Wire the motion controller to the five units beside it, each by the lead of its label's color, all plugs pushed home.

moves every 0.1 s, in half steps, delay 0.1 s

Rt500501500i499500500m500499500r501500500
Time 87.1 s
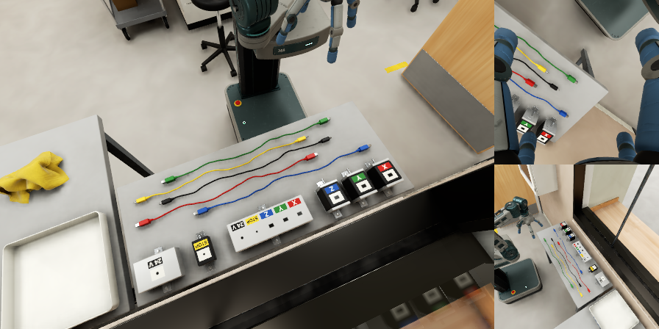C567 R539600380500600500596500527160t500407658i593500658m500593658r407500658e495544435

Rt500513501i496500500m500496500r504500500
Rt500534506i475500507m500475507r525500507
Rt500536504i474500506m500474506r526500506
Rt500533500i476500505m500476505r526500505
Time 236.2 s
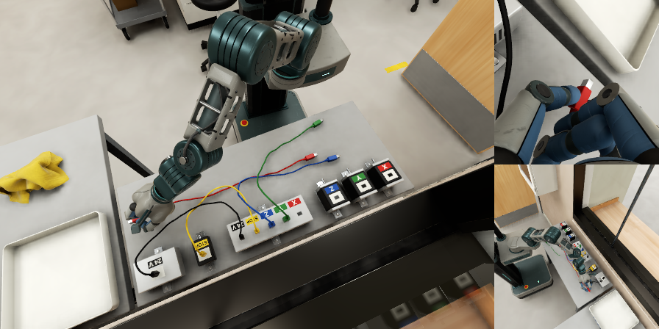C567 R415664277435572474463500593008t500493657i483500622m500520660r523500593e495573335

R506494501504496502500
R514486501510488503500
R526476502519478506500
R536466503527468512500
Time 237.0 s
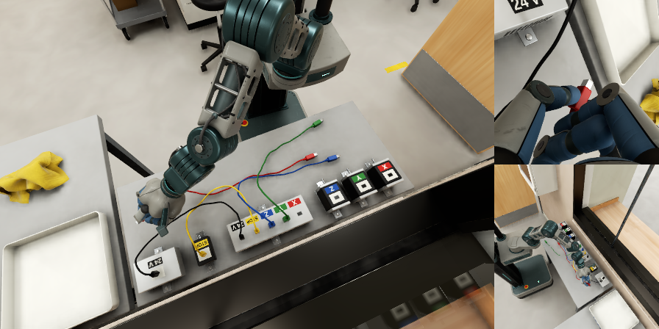C567 R428652277436571472433466567008t500493657i483500622m500520660r523500593e506561341

R569444504546444522500
R573448503546444522500
R577454503546444522500
R579458503546444524500
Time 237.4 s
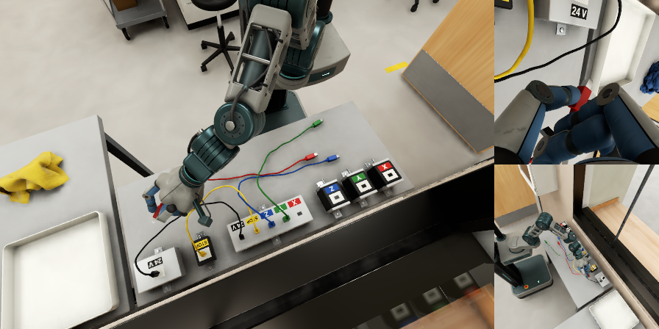C567 R441642278437571469422443526008t500493657i483500622m500520660r523500593e514554347

R583460502546444524500
R583462502544444524500e541476534
R583464506544446524500e537480535
R583466506545446526500
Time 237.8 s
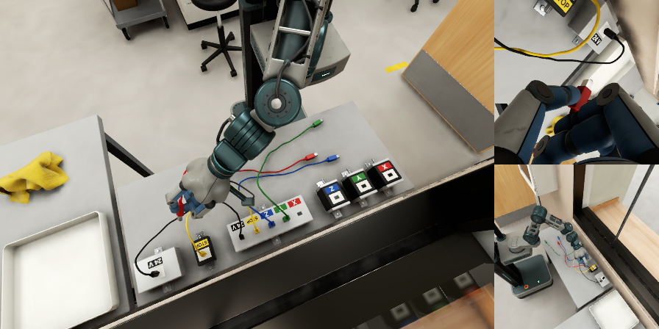C567 R461632279438571466437429468008t500493657i483500622m500520660r523500593e526548356

R587470508545444526500
R591476510545444526500
R592484516545446528500
R594492517545446528500
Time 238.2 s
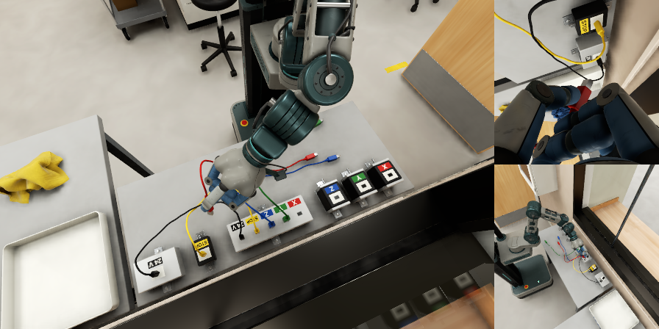C567 R477627281439570463467435431008t500493657i483500622m500520660r523500593e532545362

R596496519545444528500
R596498519543446528500
R600504517538452525500
R602512513534458523500
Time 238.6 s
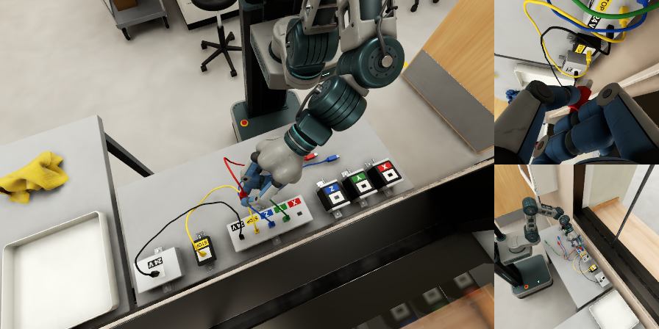C567 R500626285440569461517463409008t500493657i483500622m500520660r523500593e543544368

R603520506528464519500
R602530500522472516500
R594540495515482511500
R580552493511488507500
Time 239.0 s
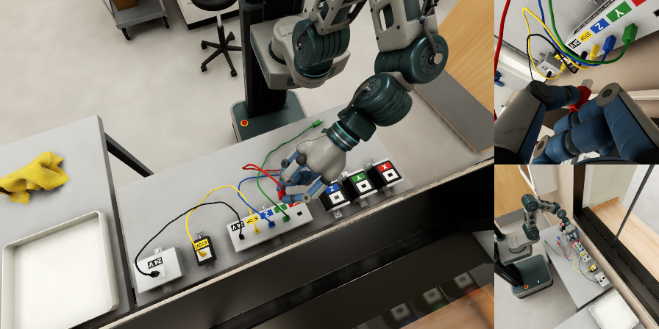C567 R521630286440569459543484411008t500493657i483500622m500520660r523500593e554546365

R555560491506492503500
R533566491504494502500
R513568489
R503564490
